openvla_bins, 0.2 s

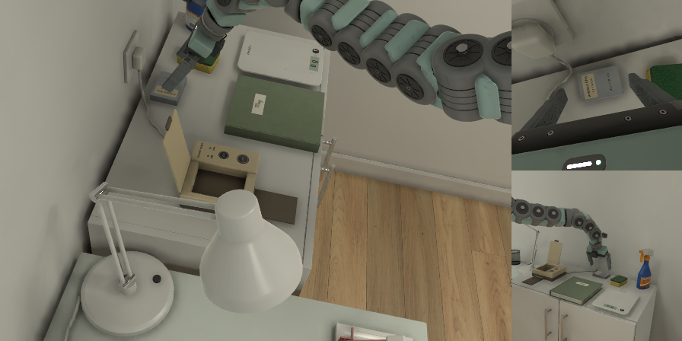R -183 -234 1256, -59 46 67, 17 -73 66, 110. Base. Camera 898, 15 -64 -75

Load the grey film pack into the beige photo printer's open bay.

123 135 141 128 129 129 255 128 128 128
